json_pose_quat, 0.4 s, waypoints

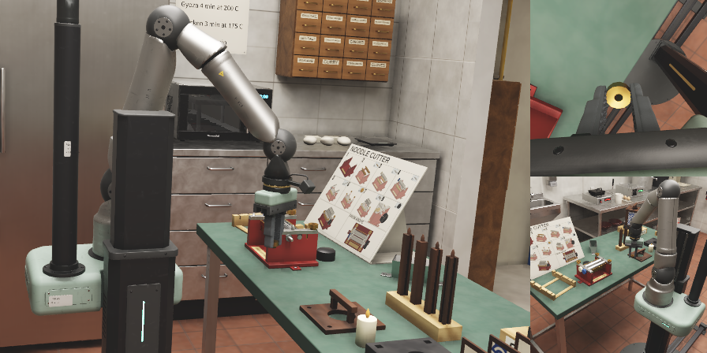R -134 -310 965, -1 0 -100, -54 84 0, 23. Camera -1562 329 1407, 90 -38 -18, -38 -92 7
{"arm": {"position": [-0.134, -0.310, 0.965], "rotation": [0.003, 0.282, -0.960, -0.001], "gripper": 0.023}}

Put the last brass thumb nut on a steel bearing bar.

{"arm": {"position": [0.010, -0.341, 0.993], "rotation": [0.000, 0.477, -0.879, 0.002], "gripper": 0.000}}
